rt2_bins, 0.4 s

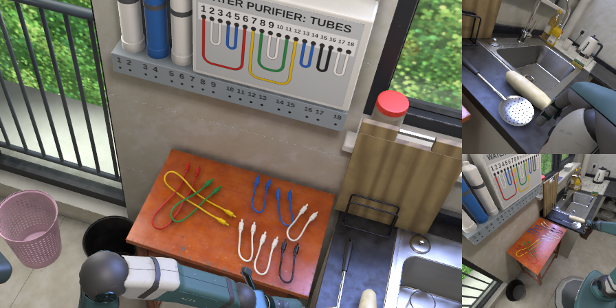R 357 -380 171, 24 1 -97, 33 -94 7, 36, tips 16 11 124, 16 80 125, 6 44 75. Base. Camera -333 -455 1649, 59 22 -78, 40 -91 4

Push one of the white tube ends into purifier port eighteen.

0 152 147 127 130 113 129 184 128 132 128 128 124 128 128 128 128 128 128 128
